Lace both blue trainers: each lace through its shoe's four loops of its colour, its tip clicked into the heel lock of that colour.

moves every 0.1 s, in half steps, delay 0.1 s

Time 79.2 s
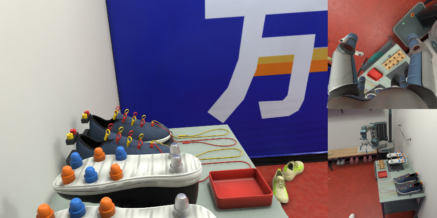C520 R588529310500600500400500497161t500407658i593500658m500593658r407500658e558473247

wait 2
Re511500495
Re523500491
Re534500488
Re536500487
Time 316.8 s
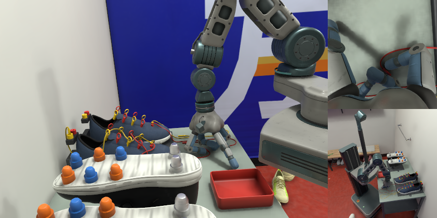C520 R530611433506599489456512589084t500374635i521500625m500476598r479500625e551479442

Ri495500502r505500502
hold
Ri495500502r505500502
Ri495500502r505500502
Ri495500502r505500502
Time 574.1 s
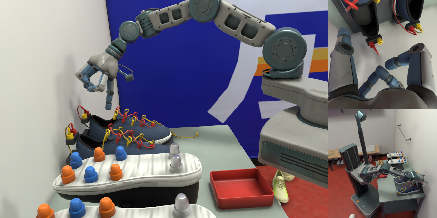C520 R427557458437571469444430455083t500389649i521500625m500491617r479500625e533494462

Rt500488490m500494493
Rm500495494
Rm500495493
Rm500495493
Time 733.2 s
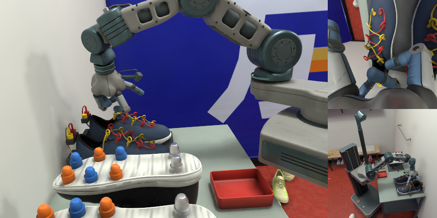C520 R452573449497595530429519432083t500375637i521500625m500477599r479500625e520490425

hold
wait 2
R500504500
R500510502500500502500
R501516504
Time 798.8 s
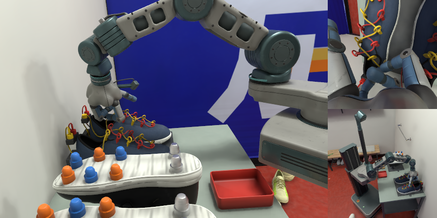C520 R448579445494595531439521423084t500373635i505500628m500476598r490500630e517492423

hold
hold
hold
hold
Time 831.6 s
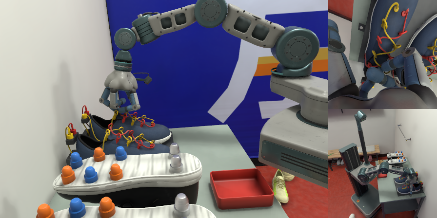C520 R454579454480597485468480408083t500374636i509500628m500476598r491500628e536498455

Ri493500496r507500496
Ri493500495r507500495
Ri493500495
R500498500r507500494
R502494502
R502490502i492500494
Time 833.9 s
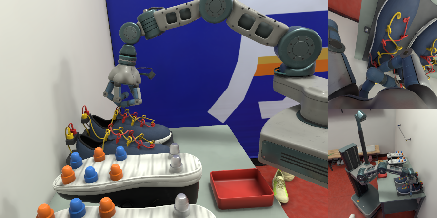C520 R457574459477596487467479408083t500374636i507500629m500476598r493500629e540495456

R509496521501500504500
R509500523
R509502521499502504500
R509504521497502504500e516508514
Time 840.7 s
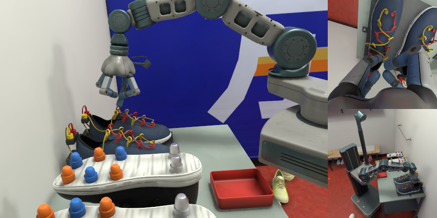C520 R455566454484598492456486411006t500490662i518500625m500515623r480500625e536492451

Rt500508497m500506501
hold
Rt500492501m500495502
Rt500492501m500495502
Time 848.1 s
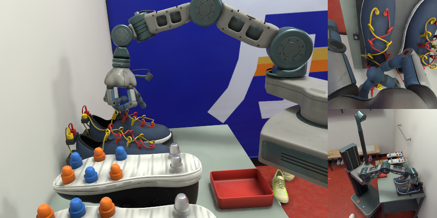C520 R455577454487597482442478422084t500374636i508500630m500476599r493500630e532497456

R505494511503494506500
R506492515507492509500
R508490517507490509500
R508490519507490509500
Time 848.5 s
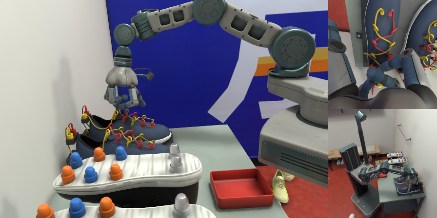C520 R456575457483597484447478419084t500374636i508500630m500476599r493500630e535496456

R508494519507490511500
R509494521507492511500
R509496521505492511500
R507498521505492509500
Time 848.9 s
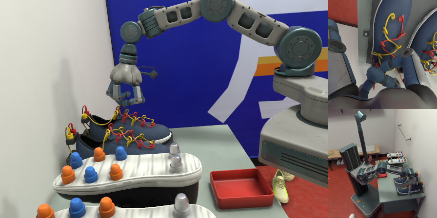C520 R458574461477596487454478414084t500374636i508500630m500476599r493500630e541494457

R508500519503492506500
R508500519501494506500
R507504521499496504500
R507504521498496502500
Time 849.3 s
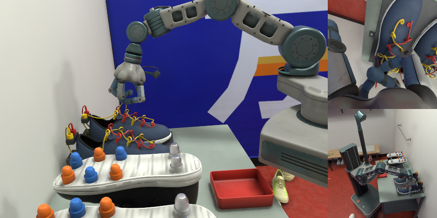C520 R459574465472595488460477411084t500374636i508500630m500476599r493500630e545494459

R507506521
R506506519498498500500
R507506521500498502500
R507506521
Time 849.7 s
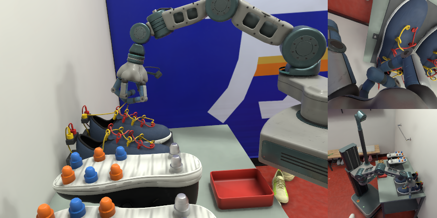C520 R460575469472595486463476410084t500374636i508500630m500476599r493500630e545495462

R508504519502500502500
R508504519502502502500
R508504519
R508506519500500502500
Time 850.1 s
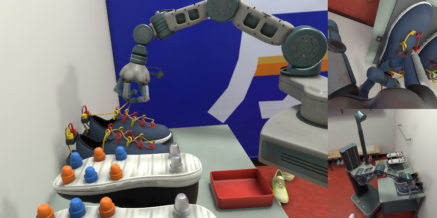C520 R462576474470595487463476410084t500374636i508500630m500476599r493500630e547495464

R504504515500500502500
R503502508
hold
hold
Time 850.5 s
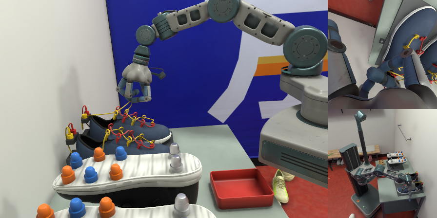C520 R463577477469594487463476410084t500374636i508500630m500476599r493500630e548496465

hold
hold
hold
hold
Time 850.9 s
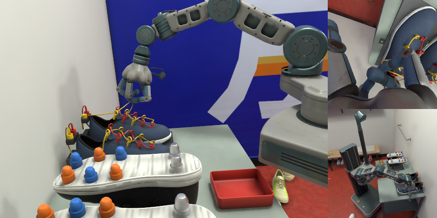C520 R463577477469594487463476410084t500374636i508500630m500476599r493500630e548496465

hold
R502500502
R503500504
R503500508
R503500510
R503504506502500500500
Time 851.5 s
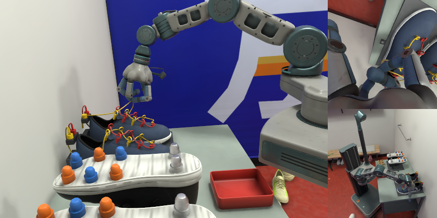C520 R463577478469594487463476410084t500374636i508500630m500476599r493500630e548496466

R501510504e502510500
R502516502502500500500e500512500
R502522502502500498500e500514498
R500524498504500499500e497508494
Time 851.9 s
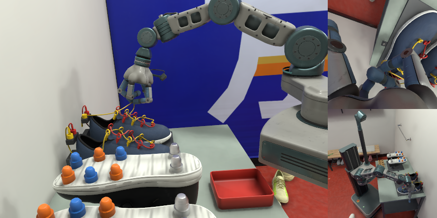C520 R464579479469594488463477410084t500374636i508500630m500476599r493500630e549497466

R500522498e497506496
R500518498
R500510500502500500500
R500504500
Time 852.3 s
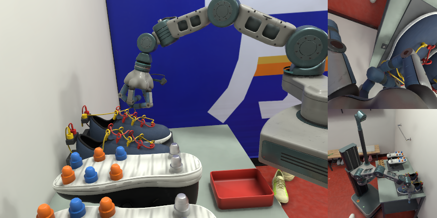C520 R464584479470595490463479410084t500374636i508500630m500476599r493500630e548499465

hold
hold
hold
hold
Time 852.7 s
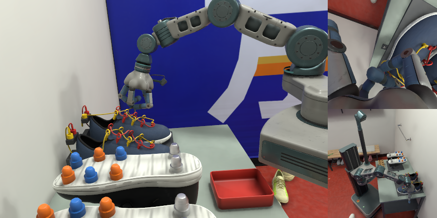C520 R464584479470595491463479409084t500374636i508500630m500476599r493500630e548499465

hold
hold
Rr506500501
Rr490500508
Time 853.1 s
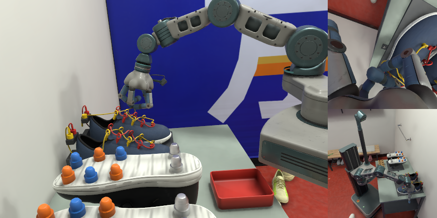C520 R464584479470595491463479409084t500374636i508500630m500476599r493500630e548499465

Rr490500508
Ri492500493r489500507
Ri493500494r489500507
Ri493500494r488500506
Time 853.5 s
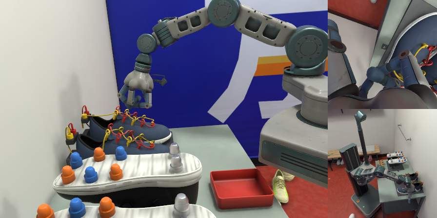C520 R464584479470595491463479409084t500374636i499500623m500476599r483500639e548499465

Ri494500494r488500506
Ri494500494r488500505
Ri494500493r491500504
Ri494500493r493500504
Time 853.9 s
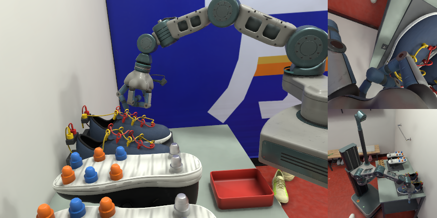C520 R464584479470595491463479409084t500374636i495500621m500476597r469500646e548499465

Ri494500493r495500503
Ri494500492r495500503
Ri494500492r495500503
Ri494500492r496500503
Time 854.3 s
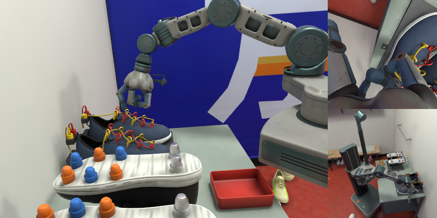C520 R464584479470595491463479409084t500374636i493500620m500476595r462500650e548499465

R502500500i494500491r496500503
R504500501i494500491r496500503
R508496501i494500491r496500503
R510492501i494500491r495500502
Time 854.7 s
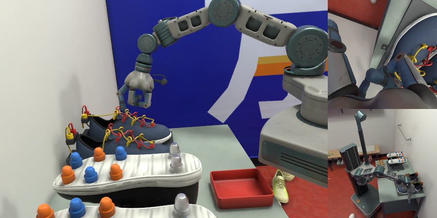C520 R464584479470595491463479409084t500374636i492500620m500476595r457500654e548499465

R510482501i494500490r495500502
R506470503i494500490r495500502
R502460502498504498500i494500490r496500502
R498456498499508496500r497500502
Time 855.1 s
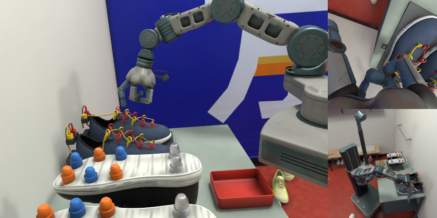C520 R466579480470595491463479410084t500374636i491500619m500476594r451500656e550496465

R491452491497514494500i494500490r498500501
R484450486497520492500
R480450483495524491500
R482452484495524491500i494500489
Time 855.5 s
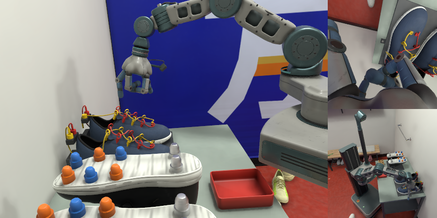C520 R464569477473596492451479415084t500374636i490500619m500476594r449500657e549492463

R485462488497520494500
R491476491497514496500
R495486495
hold
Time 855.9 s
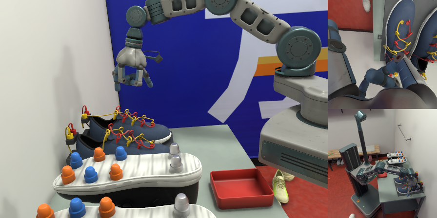C520 R461562475476597493439479423084t500374636i490500619m500476594r449500657e545490461

R500500500500500500500
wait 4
Rt500529521i513500501m500518520r522500483
Rt500572532i528500506m500543531r529500470
Rt500610521i528500504r524500473
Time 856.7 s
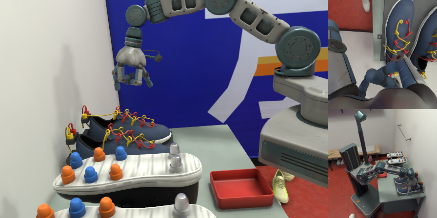C520 R461562475476597493439479423080t500379641i492500620m500478596r454500655e545490461

Rt500594502i515500503m500530518
Rt500557491i503500499m500514507
Ri503500499m500506502r502500495
Rt500508497i503500498m500503500
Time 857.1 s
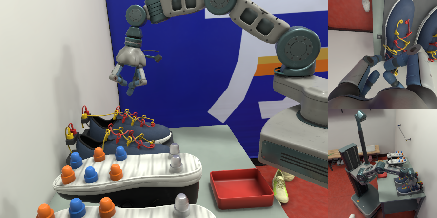C520 R461562475476597493439479423007t500492661i518500626m500517624r478500629e545490461

Rm500502500r501500497
hold
Rt500492501m500495502
Rm500495502
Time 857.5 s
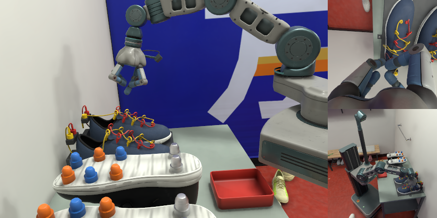C520 R461561475476597493439479423002t500500658i520500624m500520624r479500625e545490461

Rt500492501m500495502
Rt500473509m500495502
Rt500473508m500495502
Rt500473506m500495501
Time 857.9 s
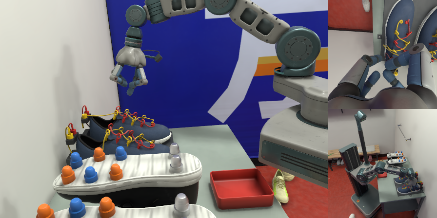C520 R461562475476597493439479423016t500479665i520500624m500514627r479500625e545490461

Rt500472502m500494500
Rt500472501m500494499
Rt500472499m500493498
Rt500474496m500493496
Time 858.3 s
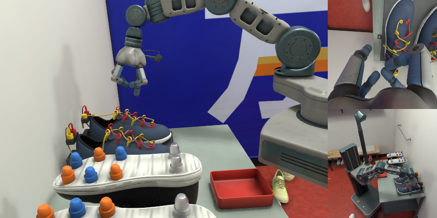C520 R461562475476597493439479423045t500443668i520500624m500507627r479500625e545490461

Rt500480495m500493496
Rt500482495m500493495
Rt500481493m500493495
Rt500489495m500494500
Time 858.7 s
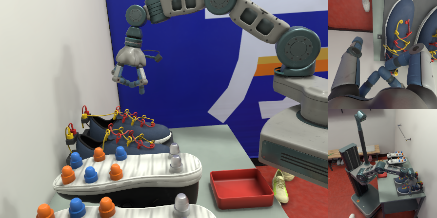C520 R461562475476597493439479423064t500416663i520500624m500499622r479500625e545490461

Rt500490495m500494495
Rt500484491m500494494
Rt500481489m500494492
Rt500482489m500494493
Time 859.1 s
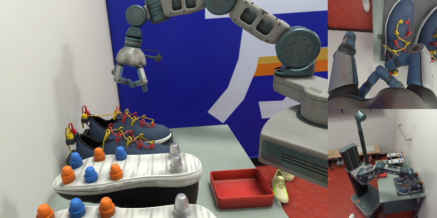C520 R461562475476597493439479423075t500398654i520500624m500492617r479500625e545490461

Rt500483488m500494494
Rt500486488m500494494
Rm500495494
Rt500495495m500495494
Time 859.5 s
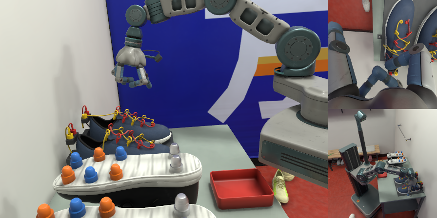C520 R461562475476597493439479423089t500377639i520500624m500485610r479500625e545490461

Rm500495493
Rm500495493
Rm500495493
hold
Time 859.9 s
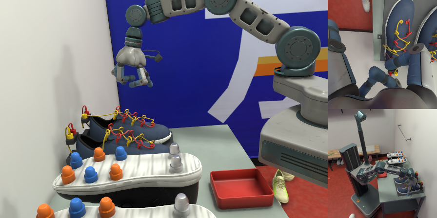C520 R461562475476597493439479423086t500374636i520500624m500479602r479500625e545490461

R499498496500504500500
R491496491498514500500
R483492480494528499500
R470488468492546499500
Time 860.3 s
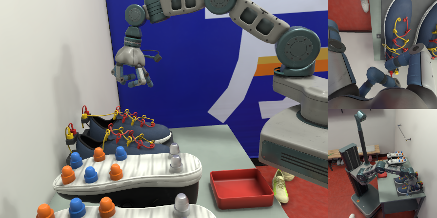C520 R460561474476597493434479428084t500374636i520500624m500476599r479500625e544489460

R461482457490562499500e476496469
R456480450490570501500e475498462
R454484450490570503500
R454492454491570505500
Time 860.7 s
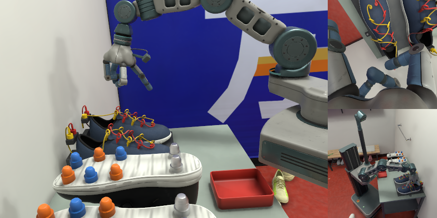C520 R452557464474597497409475466084t500374636i520500624m500476598r479500625e540488454

R453504459491566507500
R452520463493562509500
R454530470495558509500
R461536475499548510500
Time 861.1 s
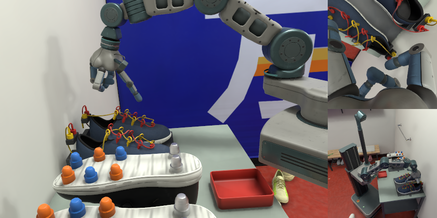C520 R441559456470595505406469514084t500374636i520500624m500476598r479500625e533489446

R472538484499534508500
R485540492499518504500
R492542499502506502500
R498542502
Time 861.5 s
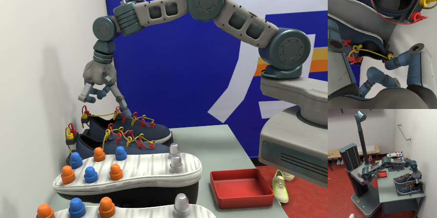C520 R436568453468594511412466534084t500374636i520500624m500476598r479500625e528493441

R500536502e500518502
R500526502500500502500e499518504
R498516500
hold
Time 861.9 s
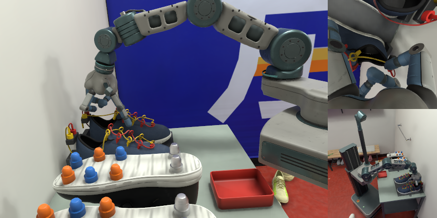C520 R436575453467594511413465534084t500374636i520500624m500476598r479500625e527497441

hold
hold
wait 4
R500506500
R498512502
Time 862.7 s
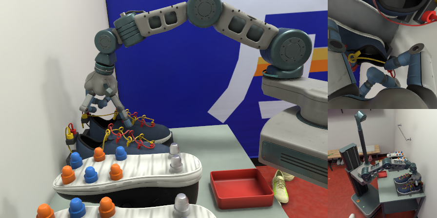C520 R436575453467594511413465534084t500374636i520500624m500476598r479500625e527497441

R494518501
R492518501
R494516499
R496514499
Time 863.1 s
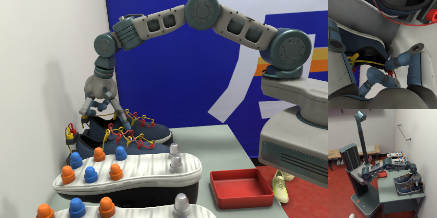C520 R435579454467594511413465534084t500374636i520500624m500476598r479500625e526499441

R498508502
R498506502
hold
hold
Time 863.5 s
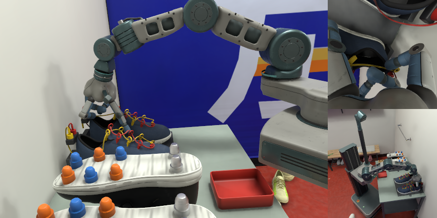C520 R434581454467594511413465534084t500374636i520500624m500476598r479500625e525500441

hold
Ri495500502r505500502
hold
Ri495500502r505500502
Ri495500502r505500502
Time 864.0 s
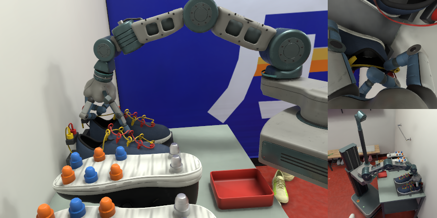C520 R434581454467594511413465534084t500374636i517500626m500476598r483500626e525500441

Ri495500502r505500502
Ri495500501r505500501
Ri494500500r506500500
Ri494500498r506500498
